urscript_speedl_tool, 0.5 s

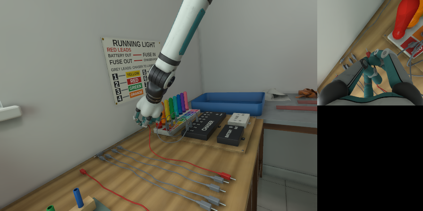R -92 224 615, -39 78 48, 48 62 -62, 19, tips 0 29 99, 11 -1 143, 11 -8 118, 0 -11 116, -11 -1 143. Base. Camera 319, -3 24 97, 99 13 0

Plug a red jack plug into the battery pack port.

speedl(in_tool([0.196, 0.083, -0.136, -0.35, 0.45, 0.49]), a=5)
rq_move(223)
set_thumb([0.000, 0.000, 0.000])
set_index([0.000, 0.000, 0.000])
set_middle([0.000, 0.000, 0.000])
set_ring([0.000, 0.000, 0.000])
set_little([0.000, 0.000, 0.000])
set_base([0.000, 0.000, 0.000])
